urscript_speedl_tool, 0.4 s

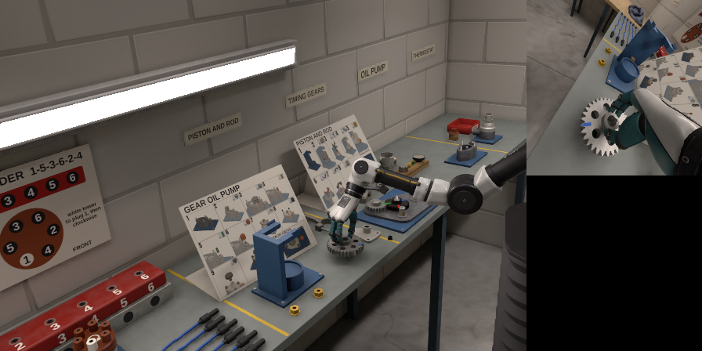R 191 810 1397, 0 100 0, -80 0 -60, 28, tips 15 27 124, 25 70 125, 6 70 125, -10 41 57, -22 42 51. Base. Camera 1695, -3 38 93, 100 9 0

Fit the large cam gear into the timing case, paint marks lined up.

speedl(in_tool([-0.063, -0.039, -0.159, 0.00, 0.00, 0.34]), a=5)
rq_move(220)
set_thumb([0.000, 0.000, 0.000])
set_index([0.000, 0.000, 0.000])
set_middle([0.000, 0.000, 0.000])
set_ring([0.000, 0.001, -0.002])
set_little([0.000, 0.000, 0.000])
set_base([0.000, 0.000, 0.000])
